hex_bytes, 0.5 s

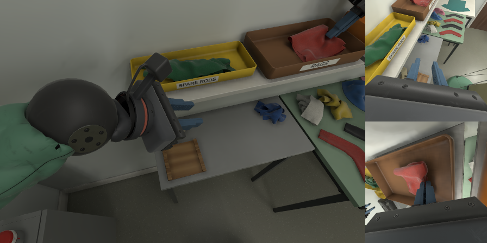R 458 322 511, -45 89 -9, 86 45 23, 3. L 11 292 198, 66 62 43, 42 17 -89, 31. Base. Camera 748, -2 85 52, 100 3 0

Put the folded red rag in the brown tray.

80391481975C8047FCFFF803800803800800800B83800800800
